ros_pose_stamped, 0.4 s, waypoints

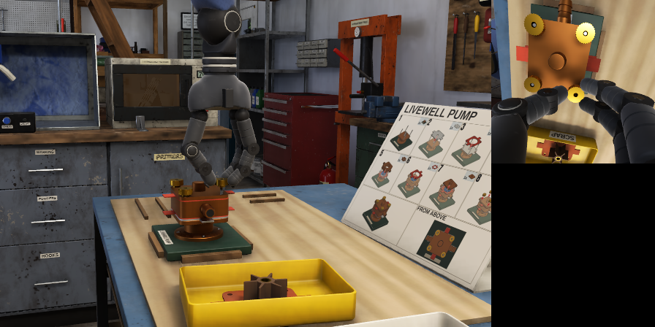R 588 -24 148, 1 0 -100, 100 -10 1, 16, tips 0 -19 177, 15 19 178, -15 20 178. Base. Camera 152 -927 331, 47 87 -16, 88 -47 1
pose: {position: {x: 0.5876, y: -0.0245, z: 0.1477}, orientation: {x: 0.741, y: 0.671, z: 0.002, w: 0.002}}
gripper: {position: 0.0159}
thumb: {thumb_x: 0.0000, thumb_y: -0.0189, thumb_z: 0.1766}
index: {index_x: 0.0152, index_y: 0.0190, index_z: 0.1777}
middle: {middle_x: -0.0152, middle_y: 0.0199, middle_z: 0.1781}
base: {forward: 0.0000, left: 0.0000, turn_left: 0.000}

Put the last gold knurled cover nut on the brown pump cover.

pose: {position: {x: 0.5869, y: -0.0249, z: 0.1415}, orientation: {x: 0.742, y: 0.670, z: 0.002, w: 0.003}}
gripper: {position: 0.0113}
thumb: {thumb_x: 0.0000, thumb_y: -0.0167, thumb_z: 0.1758}
index: {index_x: 0.0152, index_y: 0.0175, index_z: 0.1772}
middle: {middle_x: -0.0152, middle_y: 0.0178, middle_z: 0.1775}
base: {forward: -0.0001, left: 0.0000, turn_left: 0.000}
